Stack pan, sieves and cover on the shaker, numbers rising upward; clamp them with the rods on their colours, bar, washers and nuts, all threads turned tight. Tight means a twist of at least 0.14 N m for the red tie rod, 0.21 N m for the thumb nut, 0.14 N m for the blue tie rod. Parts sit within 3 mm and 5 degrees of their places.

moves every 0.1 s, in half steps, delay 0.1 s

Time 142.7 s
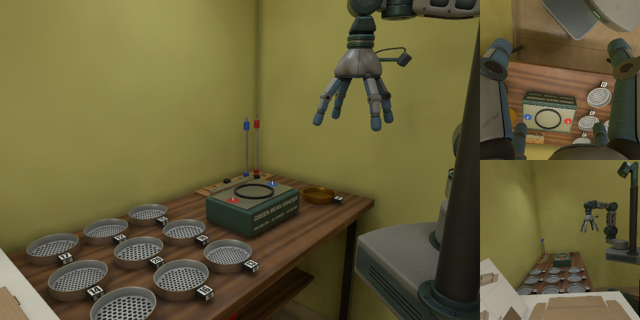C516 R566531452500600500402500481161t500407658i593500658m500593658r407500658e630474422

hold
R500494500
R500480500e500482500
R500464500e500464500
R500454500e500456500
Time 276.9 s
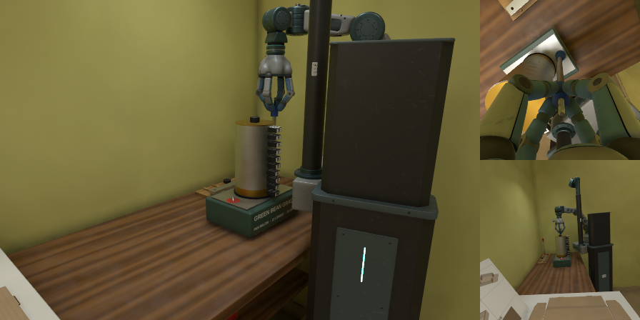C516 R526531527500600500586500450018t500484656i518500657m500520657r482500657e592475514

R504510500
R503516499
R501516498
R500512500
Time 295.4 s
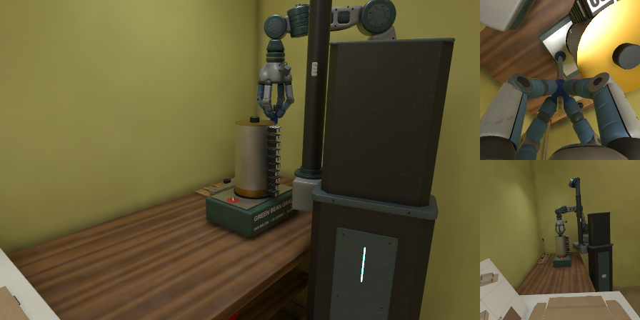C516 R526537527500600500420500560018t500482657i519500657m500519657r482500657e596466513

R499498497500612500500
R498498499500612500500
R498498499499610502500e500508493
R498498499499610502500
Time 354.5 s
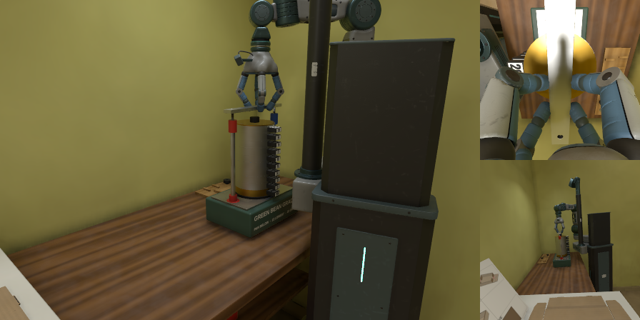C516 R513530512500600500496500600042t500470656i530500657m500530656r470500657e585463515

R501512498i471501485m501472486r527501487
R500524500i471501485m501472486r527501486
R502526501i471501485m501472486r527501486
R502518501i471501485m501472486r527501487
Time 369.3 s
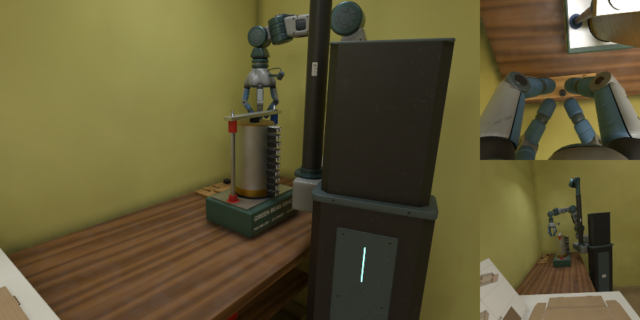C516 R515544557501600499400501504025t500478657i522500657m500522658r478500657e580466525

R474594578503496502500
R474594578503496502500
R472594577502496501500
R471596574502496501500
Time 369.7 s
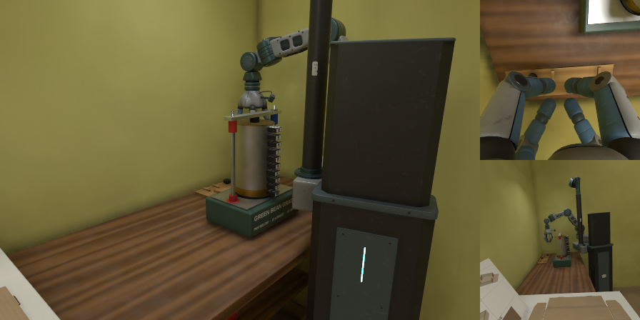C516 R509564574501600499400501501025t500478657i522500657m500522658r478500657e568475536

R474598574501496503500
R474598574503496502500
R474600571503496502500
R474600567502496501500
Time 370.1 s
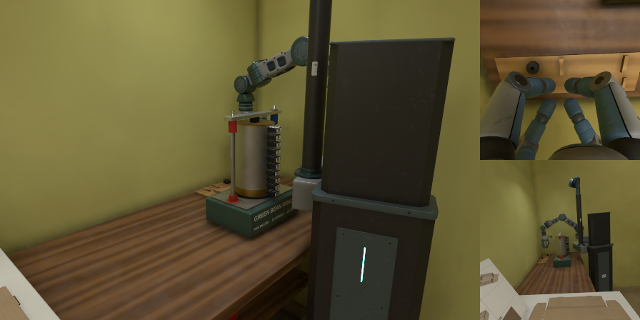C516 R503585590501600499400501498025t500478657i522500657m500522658r478500657e556488548

R478596560
R485580542503498502500
R489558524
R495530511
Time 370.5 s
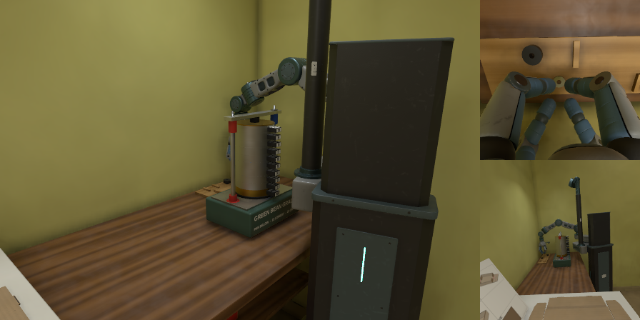C516 R500604601501600499400500496025t500478657i522500657m500522658r478500657e547504557

hold
hold
R500498500500500500500
hold
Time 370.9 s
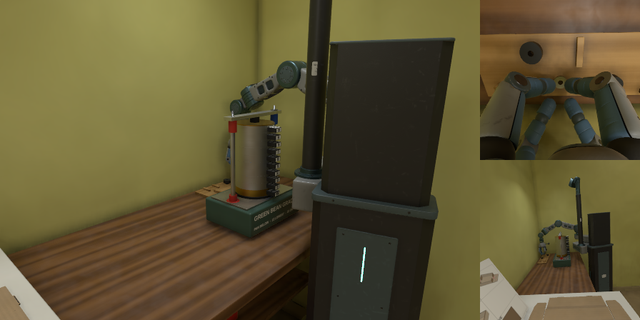C516 R499606602500600500400500496025t500478657i522500657m500522658r478500657e546507558

hold
R501522498
R500542496
R499542497
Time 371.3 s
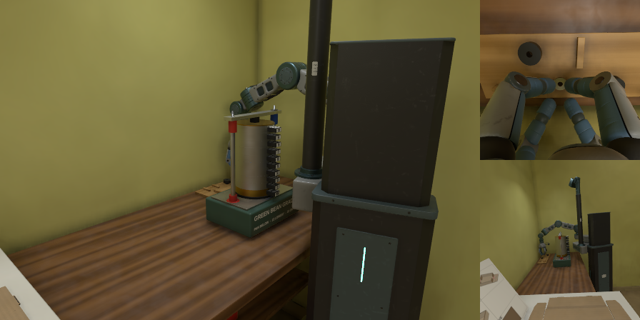C516 R499609601500600500400500496025t500478657i522500657m500522658r478500657e545508559

R501528498
R500514500
R500504500
hold
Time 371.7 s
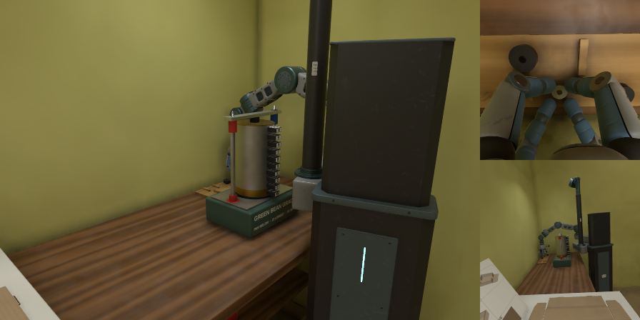C516 R499614601500600500400500496025t500478657i522500657m500521657r478500657e544512559

Rm500501500
Rt500505500i495500500m500495500r505500500
hold
Rt500505500i495500500m500495500r505500500
Rt500505500i495500500m500495500r505500500
Rt500505500i495500500m500495500r505500500
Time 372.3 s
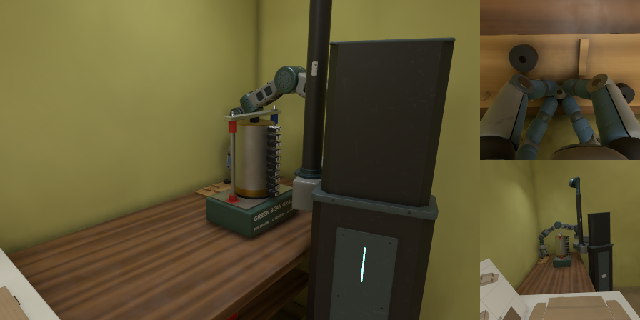C516 R499614601500600500400500496016t500483657i518500657m500517657r482500657e544512559

Rt500505500i495500500m500495500r505500500
Rt500505500i495500500m500495500r505500500
Rt500506500i495500500m500494500r505500500
Rt500506500i494500500m500494500r506500500
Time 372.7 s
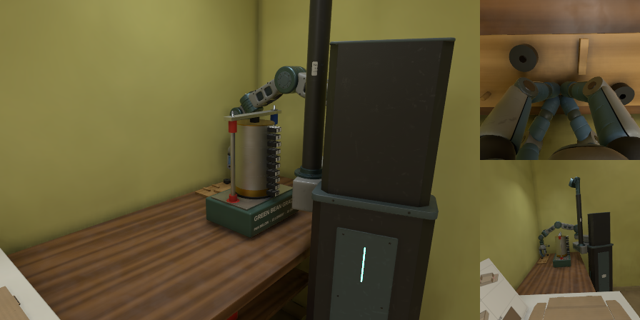C516 R499614601500600500400500496006t500488658i513500658m500513658r487500658e544512559

Rt500502499i493500499m500494499r507500499
Rt500504497i495500497m500494497r506500497
Rt500507496i490500494m500490494r510500494
Rt500510495i487500492m500487492r513500492
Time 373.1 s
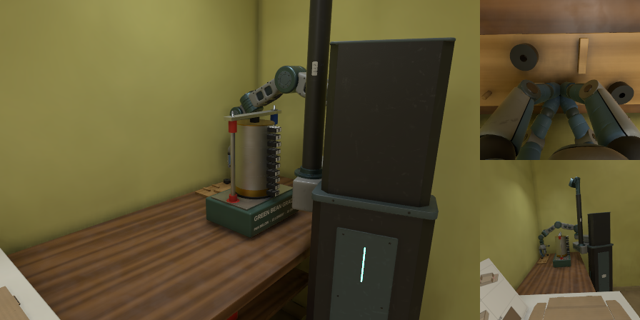C516 R499613602500600500400500496003t500489659i511500659m500511659r489500659e544511559

R501500498
R501492498i488500493r512500493
R501476498
R501460498
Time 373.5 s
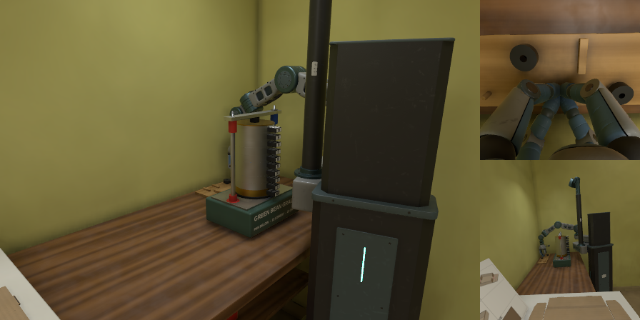C516 R499613601500600500400500496003t500490658i511500658m500511658r489500658e544511559

R500454500
R500458500
R502474501
hold
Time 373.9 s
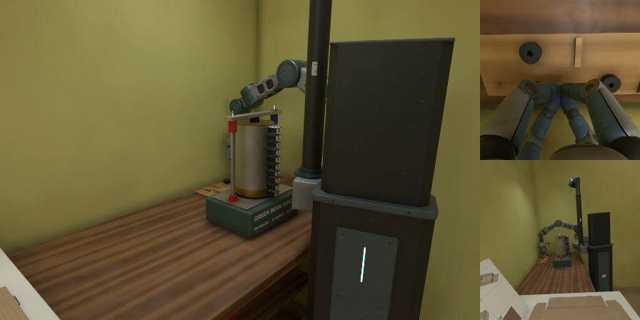C516 R499604601500600500400500496003t500490658i511500658m500511658r489500658e546506558

hold
hold
R499480487
R498456470
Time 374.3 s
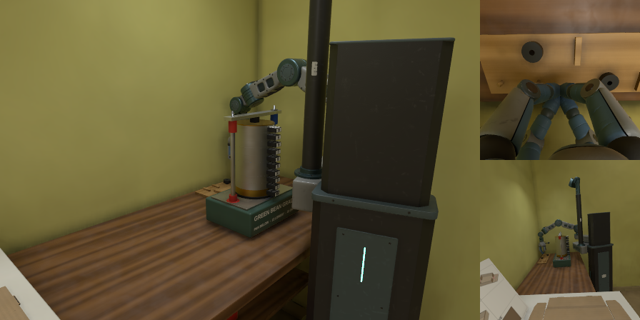C516 R499603601500600500400500496003t500490658i511500658m500511658r489500658e546505558

R497434448
R496422431
R495416423
R493414417
